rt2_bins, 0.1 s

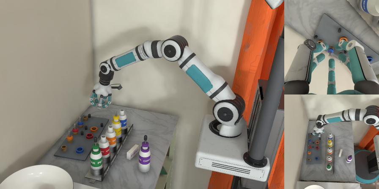R 754 -167 163, 25 -5 -97, 27 96 2, 37, tips 0 -27 146, 25 -8 147, 16 22 146, -16 22 147, -26 -8 146. Base. Camera 139 1166 995, 23 -85 -46, -96 -28 4

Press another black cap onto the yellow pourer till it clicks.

0 141 119 119 126 125 127 195 128 128 128 128 128 128 128 128 128 128 128 128 128 128 128 128 128 128
